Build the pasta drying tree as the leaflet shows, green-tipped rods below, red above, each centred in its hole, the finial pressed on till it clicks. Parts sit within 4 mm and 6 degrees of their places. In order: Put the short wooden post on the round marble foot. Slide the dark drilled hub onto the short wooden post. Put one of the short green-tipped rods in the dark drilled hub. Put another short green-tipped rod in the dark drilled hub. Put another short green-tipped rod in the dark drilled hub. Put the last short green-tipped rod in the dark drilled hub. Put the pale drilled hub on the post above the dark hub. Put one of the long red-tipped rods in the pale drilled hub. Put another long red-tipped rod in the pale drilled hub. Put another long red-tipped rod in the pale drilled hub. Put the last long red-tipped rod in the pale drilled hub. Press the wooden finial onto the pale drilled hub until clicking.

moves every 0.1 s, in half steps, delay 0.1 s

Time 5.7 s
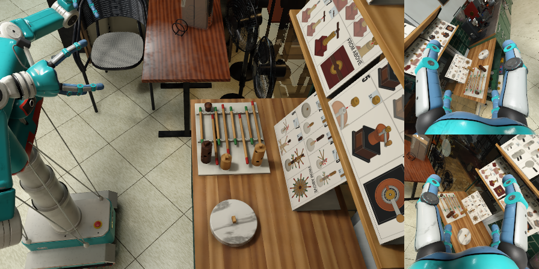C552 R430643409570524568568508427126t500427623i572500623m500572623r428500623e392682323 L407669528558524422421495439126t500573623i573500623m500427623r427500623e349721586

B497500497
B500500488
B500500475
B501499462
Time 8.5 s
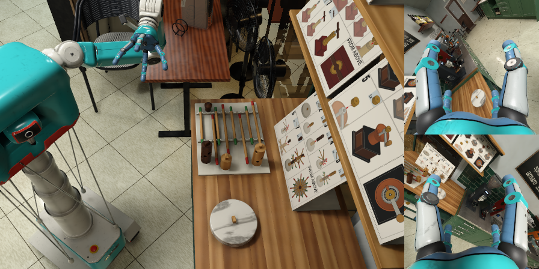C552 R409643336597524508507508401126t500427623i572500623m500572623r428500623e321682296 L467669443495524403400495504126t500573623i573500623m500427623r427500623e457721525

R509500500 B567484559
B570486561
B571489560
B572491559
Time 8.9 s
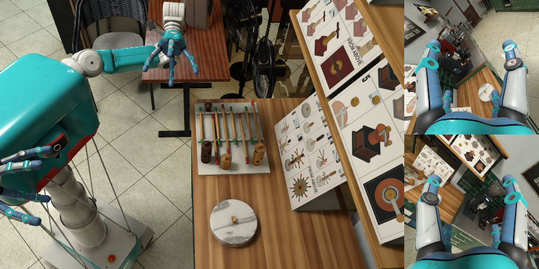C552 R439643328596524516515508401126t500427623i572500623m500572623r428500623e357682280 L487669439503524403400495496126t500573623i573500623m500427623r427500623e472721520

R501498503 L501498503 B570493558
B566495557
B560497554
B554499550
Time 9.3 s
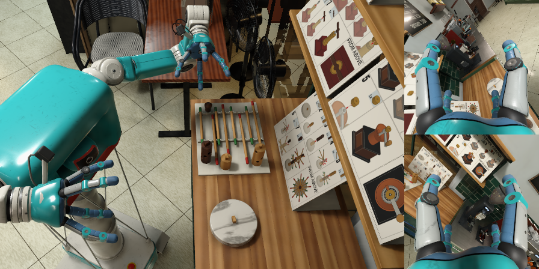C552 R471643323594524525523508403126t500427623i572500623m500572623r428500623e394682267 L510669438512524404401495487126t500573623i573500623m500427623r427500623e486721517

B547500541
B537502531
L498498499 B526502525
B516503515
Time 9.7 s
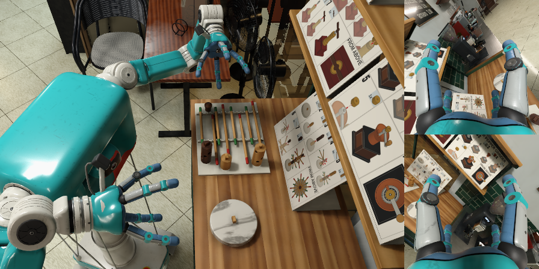C552 R492644323591524532531508405126t500427623i572500623m500572623r428500623e419682261 L521670441519524405402495479126t500573623i573500623m500427623r427500623e492721518

R486494502
hold
hold
hold
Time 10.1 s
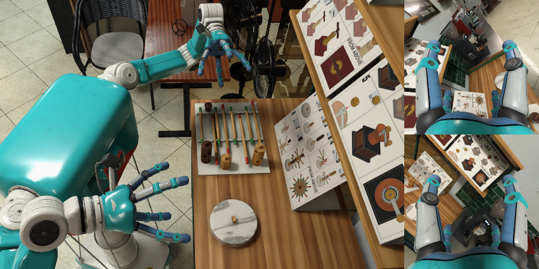C552 R493643323591524533532508406126t500427623i572500623m500572623r428500623e422682261 L521669441520524405403495478126t500573623i573500623m500427623r427500623e492721518

hold
hold
R497496501
hold
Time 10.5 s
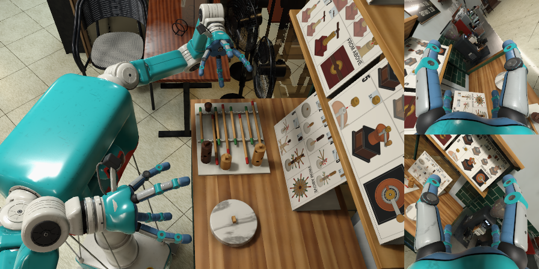C552 R493643323591524533532508406126t500427623i572500623m500572623r428500623e422682261 L522669441520524405403495478126t500573623i573500623m500427623r427500623e492721518

hold
L500492500t500497500i496500500m500504500r504500500 B500500500
L497486501t500488500i488500500m500512500r512500500
Lt500488500i488500500m500512500r512500500
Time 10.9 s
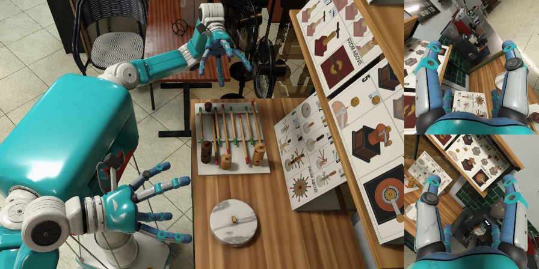C552 R494643323591524533532508406126t500427623i572500623m500572623r428500623e422682261 L522668441520524405403495478122t500568624i567500624m500433624r433500624e493720518

Lt500490500i489500500m500511500r511500500
Lt500494500i489500500m500511500r511500500
Lt500495500i489500500m500511500r511500500
Lt500495500i489500500m500511500r511500500
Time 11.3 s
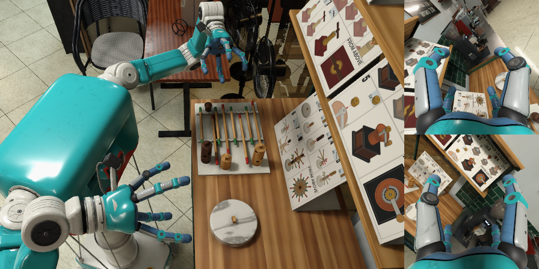C552 R494643323591524533532508406126t500427623i572500623m500572623r428500623e422682261 L522668442520524405403495478096t500557624i553500624m500447624r447500624e493720518

Lt500494500i489500500m500511500r511500500
L497496501t500493500i495500500m500505500r505500500
L497494501t500492500i495500500m500505500r505500500
Lt500491500i496500500m500504500r504500500
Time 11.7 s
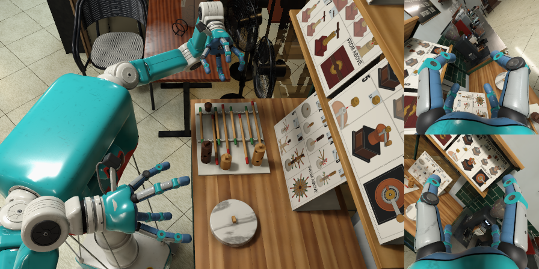C552 R493643323591524533532508406126t500427623i572500623m500572623r428500623e422682261 L521667442520524405403495478077t500547624i544500624m500456624r456500624e493719518

Lt500500499i495500499m500505499r505500499
L498498499t500488498i478500495m500522495r522500495
Lt500497500i497500500m500503500r503500500
L496498498t500486498i487500497m500513497r513500497
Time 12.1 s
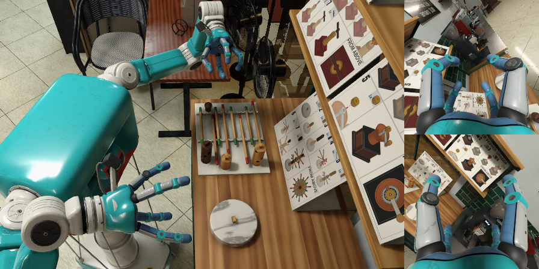C552 R493643323591524533532508406126t500427623i572500623m500572623r428500623e422682261 L521667441520524405403495478058t500539623i532500622m500468622r468500622e493719518

L492498494499504502500t500502501i510500502m500490502r490500502
L488500483498508504500e494496508
L480500471496512505500e489488515
L471502463493518510500t500502500e488486517
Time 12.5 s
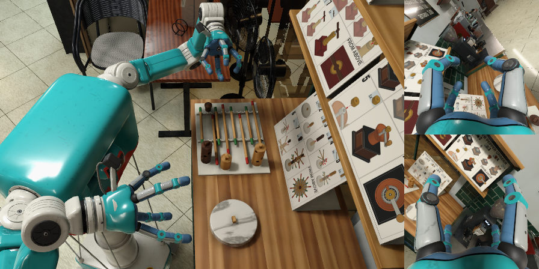C552 R494643323591524533532508406126t500427623i572500623m500572623r428500623e422682261 L518668437513523403402492485066t500540624i539500623m500461623r461500623e492718519

L465506456491520516500e488484517
L466508449487522523500e484480521
L467510448484520530500e481476522
L474514451483516538500e478472525
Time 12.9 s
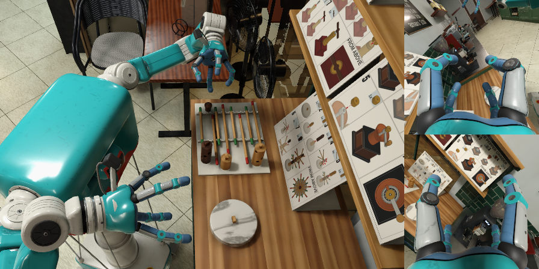C552 R494643323591524533532508406126t500427623i572500623m500572623r428500623e422682261 L511670427497515401403476499067t500541623i540500623m500460623r460500623e489713523

L485518456480510548500e474470528
L505524460479500556500e472466529
L527536468480488563500e470466528
L550552481482474569500e470466524
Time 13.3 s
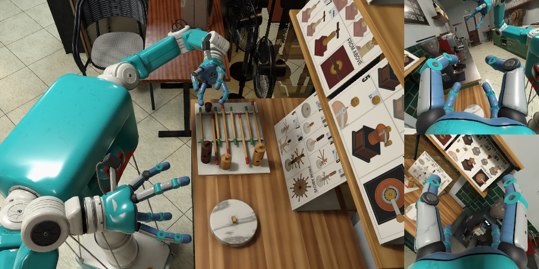C552 R494643323591524533532508406126t500427623i572500623m500572623r428500623e422682261 L512675419494499400421440506067t500541623i540500623m500460623r460500623e483706529

Re498500499 L570572496488462571500e467464525
Re496500498 L585596516495450574500e465460524
L590620539502442573500e464460521
L586642563508436569500
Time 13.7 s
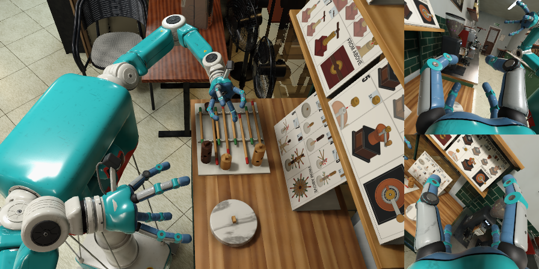C552 R493643323591524533532508406126t500427623i572500623m500572623r428500623e422682261 L530696421529500404464407489067t500541623i540500623m500460623r460500623e476698534

L571654587517432565500e465458515
L548658603523434561500
L525654614527438556500
L502638617528442550500
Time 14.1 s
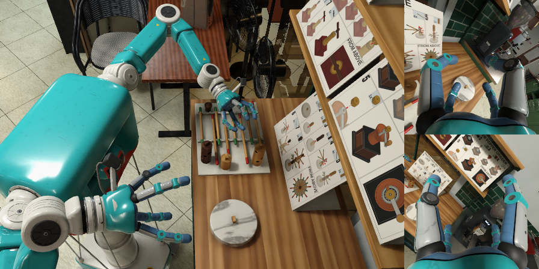C552 R493643323591524533532508406126t500427623i572500623m500572623r428500623e422682261 L543730442563534430518406470068t500541623i540500623m500460623r460500623e469690537

L485620612526450545500
L473596598523460537500
L474570578520470529500
L478544554515480520500
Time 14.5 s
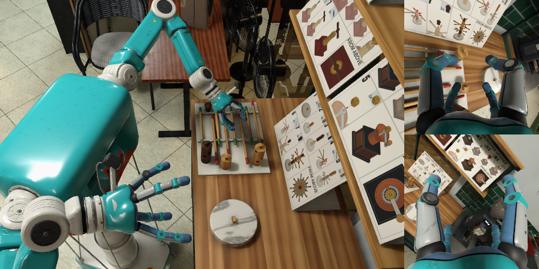C552 R493643323591524533532508406126t500427623i572500623m500572623r428500623e422682261 L539753464567562459552422466068t500541623i540500623m500460623r460500623e465685537

L487522529508488510500
hold
L497500501
hold
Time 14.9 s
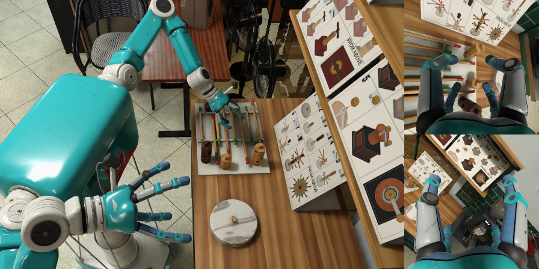C552 R493643323591524533532508406126t500427623i572500623m500572623r428500623e422682261 L537756468566567465558426466068t500541623i540500623m500460623r460500623e464684538

hold
L500496500
hold
L502496501499498502500
L508500501497492503500
L519502502492480507500
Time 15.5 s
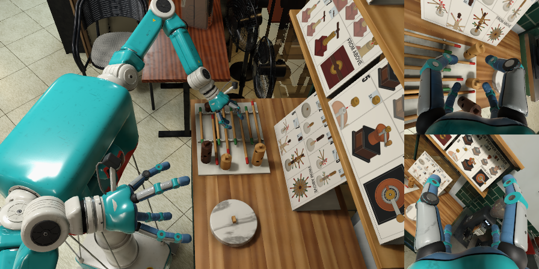C552 R493643323591524533532508406126t500427623i572500623m500572623r428500623e422682261 L538756468566567466559426468068t500541623i540500623m500460623r460500623e465685537

L530506501486466511500
L537510497481456518500
L536516494479446523500
L530522487476440529500
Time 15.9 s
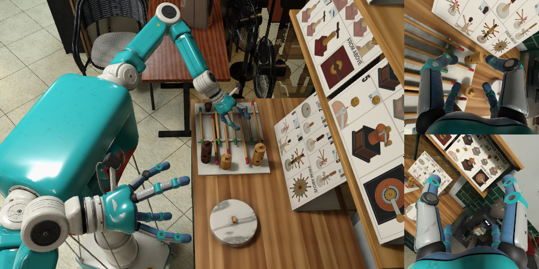C552 R493643323591524533532508406126t500427623i572500623m500572623r428500623e422682261 L545759468565572478574433498068t500541623i540500623m500460623r460500623e472694536

L519526478475436535500
L507526466477436542500e561568462
L492524455479438547500e560572455
L476520447484444550500e560564446
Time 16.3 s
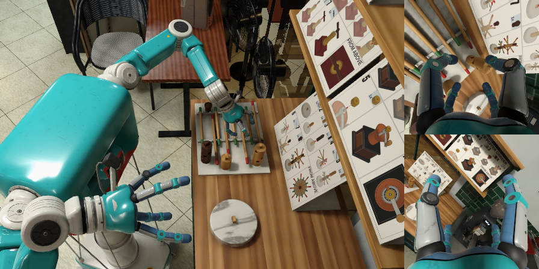C552 R493643323591524533532508406126t500427623i572500623m500572623r428500623e422682261 L547766461548588491580461545068t500541623i540500623m500460623r460500623e485709528

L462512443490452551500e554556443
L456502443496460549500e551546440
L454494446498470543500e544536441
L457490454501478536500e534530449
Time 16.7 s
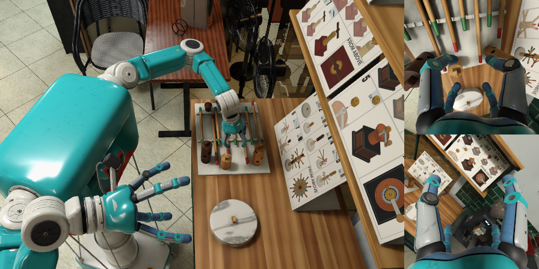C552 R494643323591524533532508406126t500427623i572500623m500572623r428500623e422682261 L537767449516599497571491570068t500541623i540500623m500460623r460500623e495718515

L463488466502484529500e526522457
L475490478504490521500e518514471
L485494489
L495496498501500503500
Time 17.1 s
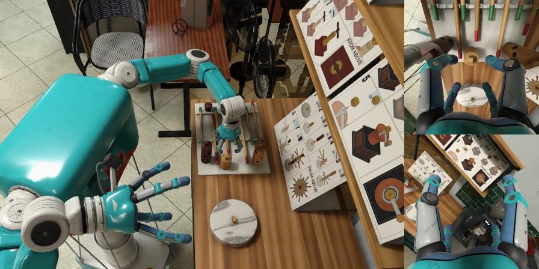C552 R494643323591524533532508406126t500427623i572500623m500572623r428500623e422682261 L531766444500600500566500575068t500541623i540500623m500460623r460500623e499722509

hold
hold
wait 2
L501518498t500497500i497500500m500503500r503500500
L502542495t500496499i494500499m500506499r506500499
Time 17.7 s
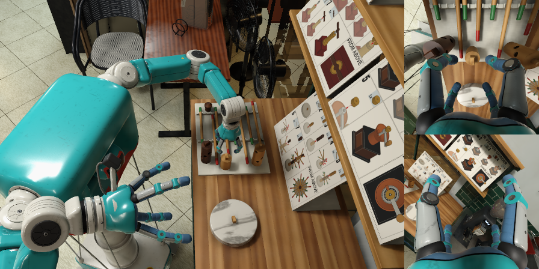C552 R494643323591524533532508406126t500427623i572500623m500572623r428500623e422682261 L531766444500600500566500575067t500541623i540500623m500460623r460500623e499722508

L502558495t500485496i479500494m500521494r521500494
L501562498t500496499i495500499m500505499r505500499
L498562499t500488497i484500495m500516495r516500495
L498560499t500505502i508500503m500492503r492500503
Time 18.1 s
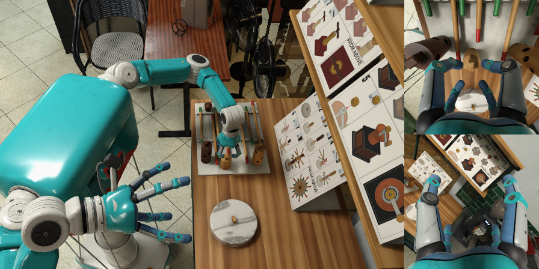C552 R494643323591524533532508406126t500427623i572500623m500572623r428500623e422682261 L532779443500600500566500575046t500531621i528500621m500472621r472500621e498728507

L498552499
L499540502i511500503m500489503r489500503
L500520500
hold
